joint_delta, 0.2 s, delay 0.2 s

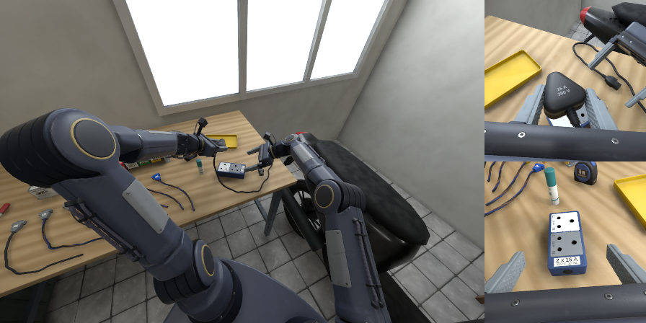R joints -27 83 4 30 37 71 87, 550 274 103, -28 79 -55, 94 33 -1, 106. L joints 42 5 9 114 64 27 67, 494 387 198, 80 -17 -57, -28 -96 -10, 50. Torso joints 457. Camera 44 40 672, 62 33 -72, 47 -88 0

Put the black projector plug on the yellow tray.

R507477498507496519505500 L500500500500499501502490
